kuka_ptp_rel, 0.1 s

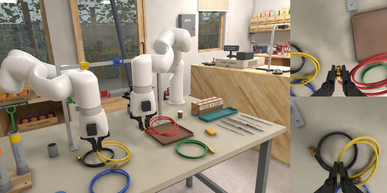R joints 62 -69 -81 149 -64 81 -119, 344 -431 75, -12 8 -99, 53 85 0, 6. L joints 48 46 17 71 -11 68 -137, 389 -230 112, -6 3 -100, 37 93 0, 15. Camera 1022 -713 464, -76 59 -28, 63 78 -5

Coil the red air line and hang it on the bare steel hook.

R: GRIP(0.0)
L: GRIP(0.1)
